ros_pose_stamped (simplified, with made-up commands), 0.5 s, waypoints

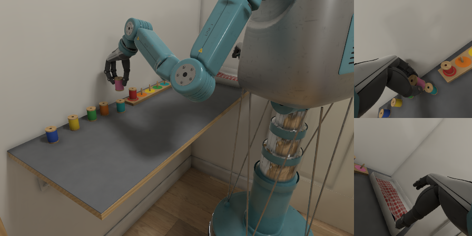R 381 -63 136, 46 -22 -86, 78 -36 51, 96, tips 16 -12 123, 21 106 124, 4 106 125. L 376 503 127, 3 1 -100, -85 -53 -3, 26, tips 16 -24 125, 22 -64 126, 5 -65 126. Base. Camera -520 757 461, 77 -43 -47, -48 -88 3
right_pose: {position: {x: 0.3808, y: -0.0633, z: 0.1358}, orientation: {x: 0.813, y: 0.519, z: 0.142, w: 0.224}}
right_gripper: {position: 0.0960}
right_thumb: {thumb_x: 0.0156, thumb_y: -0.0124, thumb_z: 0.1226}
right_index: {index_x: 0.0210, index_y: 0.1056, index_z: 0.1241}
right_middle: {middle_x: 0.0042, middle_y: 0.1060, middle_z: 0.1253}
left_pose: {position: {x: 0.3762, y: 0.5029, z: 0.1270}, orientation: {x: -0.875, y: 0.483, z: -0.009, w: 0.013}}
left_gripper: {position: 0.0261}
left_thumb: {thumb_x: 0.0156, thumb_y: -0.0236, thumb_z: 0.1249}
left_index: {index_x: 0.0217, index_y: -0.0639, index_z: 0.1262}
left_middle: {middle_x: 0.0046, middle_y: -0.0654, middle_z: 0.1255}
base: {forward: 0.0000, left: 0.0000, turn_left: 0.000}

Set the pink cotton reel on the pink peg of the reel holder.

right_pose: {position: {x: 0.3812, y: -0.0632, z: 0.1359}, orientation: {x: 0.813, y: 0.519, z: 0.142, w: 0.224}}
right_thumb: {thumb_x: 0.0157, thumb_y: -0.0117, thumb_z: 0.1235}
right_index: {index_x: 0.0209, index_y: 0.1058, index_z: 0.1247}
right_middle: {middle_x: 0.0043, middle_y: 0.1062, middle_z: 0.1252}
left_pose: {position: {x: 0.4726, y: 0.3356, z: 0.1238}, orientation: {x: -0.745, y: 0.667, z: -0.013, w: 0.011}}
left_gripper: {position: 0.0111}
left_thumb: {thumb_x: 0.0169, thumb_y: -0.0344, thumb_z: 0.1229}
left_index: {index_x: 0.0209, index_y: -0.0554, index_z: 0.1237}
left_middle: {middle_x: 0.0047, middle_y: -0.0636, middle_z: 0.1250}
